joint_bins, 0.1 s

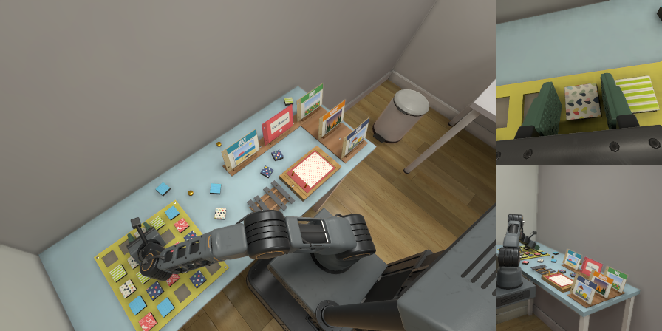R joints -55 53 75 -78 46 -68, 537 453 34, 83 -3 -55, -3 -100 1, 48. Torso joints 392. Base. Camera 143 387 920, 34 -37 -86, -68 -73 5

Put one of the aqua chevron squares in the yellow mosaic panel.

129 124 130 130 127 124 151 128 128 128 128
